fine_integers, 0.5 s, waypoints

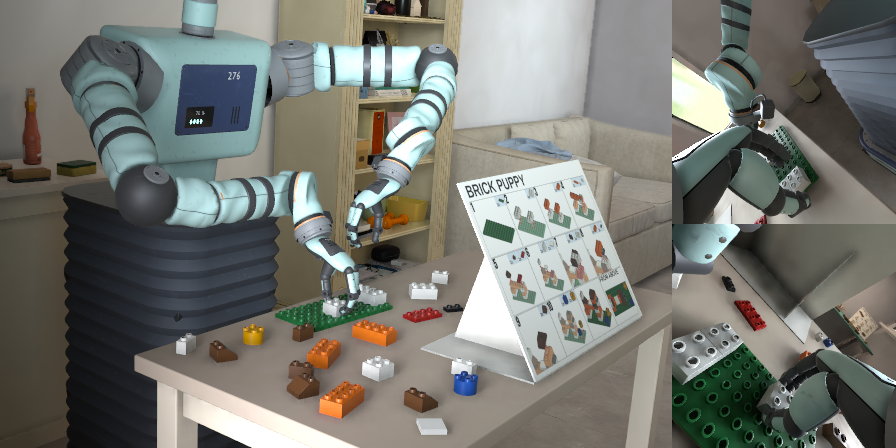R 457 -34 23, 1 -2 -100, 100 -4 1, 25, tips 13 19 104, 17 57 105, 4 58 105. L 400 105 103, 0 0 -100, 6 100 0, 42, tips 13 -12 105, 18 -67 106, 4 -67 106. Base. Camera 1332 -1106 467, -62 75 -22, 76 65 5
45691,-3401,2259,22530,21599,-33,2538,1299,1940,10407,1691,5724,10510,358,5752,10466,39963,10492,10321,1009,31382,-5,4248,1293,-1174,10461,1756,-6670,10557,352,-6692,10570,0,0,0

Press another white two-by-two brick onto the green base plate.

45780,-3356,2105,22645,21697,-135,1111,1570,4800,9391,1725,3767,9832,329,4809,10192,40130,10540,10248,931,31393,-60,4346,1300,-1095,10463,1752,-6692,10558,356,-6700,10566,27,80,-3
